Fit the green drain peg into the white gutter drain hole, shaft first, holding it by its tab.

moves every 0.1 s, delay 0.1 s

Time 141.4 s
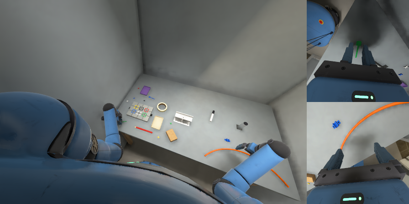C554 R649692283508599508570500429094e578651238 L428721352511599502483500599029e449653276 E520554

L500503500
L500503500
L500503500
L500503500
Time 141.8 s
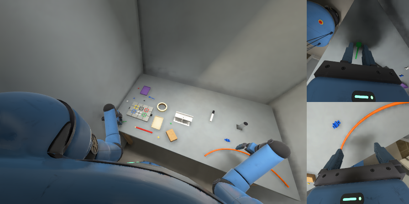C554 R649692283508599508570500429094e578651238 L428723352511599502483500599029e449653277 E520554

L500500500
hold
hold
hold
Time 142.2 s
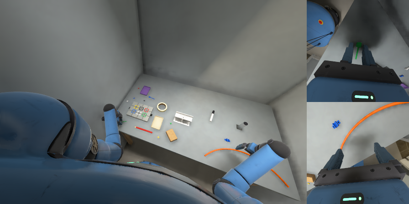C554 R649692283508599508570500429094e578651238 L428722352511599502483500599029e449653277 E520554

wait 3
L499500500500500500496
hold
L499500500
hold
hold
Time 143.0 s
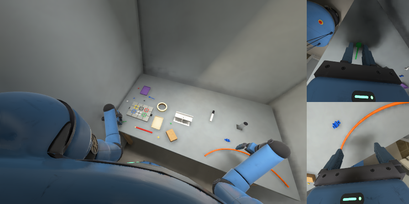C554 R649692283508599508570500429094e578651238 L428722352511599502483500599025e449653277 E520554

L500500500500500500496
hold
L500500500500500500496
hold
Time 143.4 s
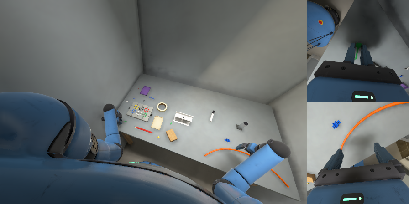C554 R649692283508599508570500429094e578651238 L428722352511599502483500598017e449653277 E520554

L500500500500500500496
hold
L500500500500500500496
hold
L500500500500500500496
L500499500
L500496500500500500505
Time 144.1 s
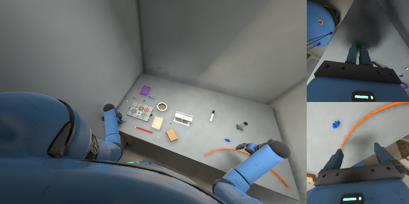C554 R649692283508599508570500429094e578651238 L428722352511599502483500598014e449653277 E520554

L500491500
L500484499
L501479499
L503479500
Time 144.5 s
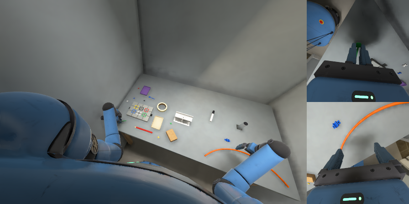C554 R649692283508599508570500429094e578651238 L428715352510599502483500598014e449653276 E520554

L504483500
L502490500
hold
hold
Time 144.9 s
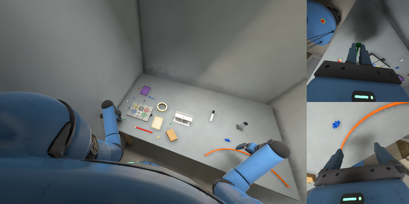C554 R649692283508599508570500429094e578651238 L429711352511599502483500598014e449653275 E520554

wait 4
L499500500
hold
hold
hold
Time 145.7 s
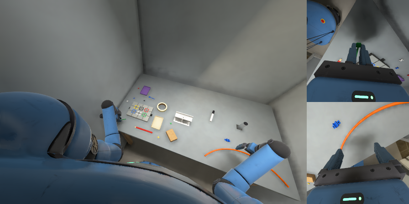C554 R649692283508599508570500429094e578651238 L429711352511599502483500598014e449653276 E520554

L510495501505507500500
L522489501511514499500
L536485501516519498500
L547482502519523499500
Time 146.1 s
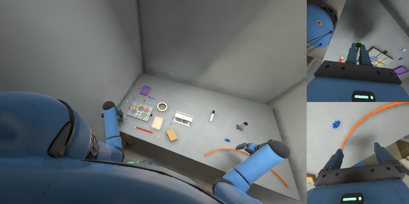C554 R649692283508599508570500429094e578651237 L438707353513598514501486599014e453654268 E520554

L552481502520523500500
L553483502519522501500
L553485502518520502500
L553486502518519503500
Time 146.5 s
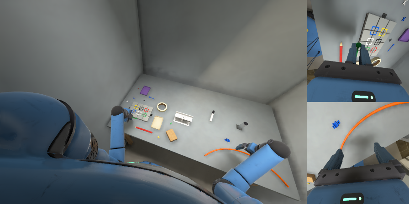C554 R649692283508599508570500429094e578651238 L461700354519591536533460585014e455654253 E520554

L554487501518518503500
L554487501518517504500
L554487501518516505500
L554489501518516506500
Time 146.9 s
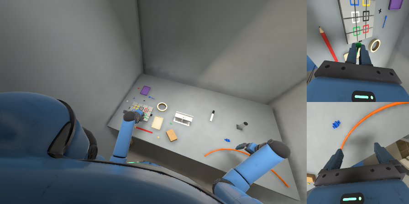C554 R649692283508599508570500429094e578651238 L484694354524581554556443560014e451653246 E520554

L554490501518515507500
L554491501518514508500
L554491501519514509500
L555491501519513509500
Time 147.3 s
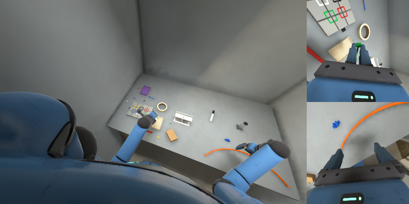C554 R649692283508599508570500429094e578651238 L508690355527567569574440529014e446653249 E520554

L555492500519513510500
L555493500520512512500
L555494500522512513500
L555495500523511514500
